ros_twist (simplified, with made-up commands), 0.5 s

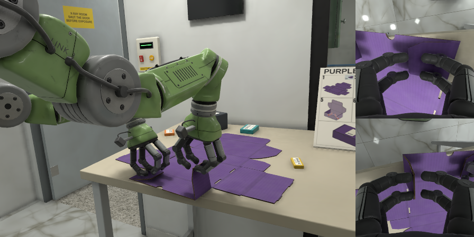R 474 -124 63, 0 17 -99, -4 99 17, 13, tips 18 -11 126, 18 18 130, -18 18 130, -18 -10 126. L 474 33 13, 2 -38 -93, -3 92 -38, 19, tips 18 17 130, 18 -18 131, -18 -18 131, -18 17 131. Base. Camera -61 -537 352, 73 64 -22, 65 -76 -6

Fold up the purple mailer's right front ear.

right_twist: {linear: {x: 0.000, y: 0.078, z: -0.044}, angular: {x: 0.45, y: 0.01, z: 0.00}}
right_gripper: {position: 0.020}
right_thumb: {thumb_x: 0.000, thumb_y: -0.003, thumb_z: 0.001}
right_index: {index_x: 0.000, index_y: 0.000, index_z: 0.000}
right_middle: {middle_x: 0.000, middle_y: 0.000, middle_z: 0.000}
right_ring: {ring_x: 0.000, ring_y: -0.006, ring_z: 0.000}
left_twist: {linear: {x: 0.002, y: 0.000, z: -0.001}, angular: {x: 0.00, y: 0.00, z: 0.00}}
left_gripper: {position: 0.026}
left_thumb: {thumb_x: 0.000, thumb_y: 0.000, thumb_z: 0.000}
left_index: {index_x: 0.000, index_y: 0.000, index_z: 0.000}
left_middle: {middle_x: 0.000, middle_y: 0.000, middle_z: 0.000}
left_ring: {ring_x: 0.000, ring_y: 0.002, ring_z: 0.001}
cmd_vel: {linear: {x: 0.000, y: 0.000}, angular: {z: 0.000}}
